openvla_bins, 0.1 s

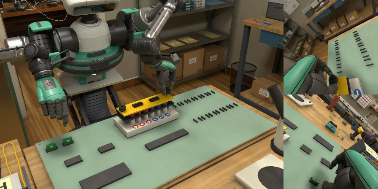R -249 77 873, 7 90 42, 50 33 -80, 19, tips 15 23 125, 15 71 125, 6 44 74, -10 40 66, -22 39 59. L 93 -17 1015, 4 87 49, -62 40 -67, 10, tips 15 -29 124, 15 -64 126, 7 -44 64, -10 -43 58, -21 -41 52. Base. Camera 1475, -3 -87 -49

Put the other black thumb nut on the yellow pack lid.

128 128 128 128 128 128 51 128 128 128 128 128 128 128 128 128 128 128 128 128 128 128 128 129 129 128 128 128 0 128 128 128 128 128 128 128 128 128 128 128 128 128 128 128 128 128 128
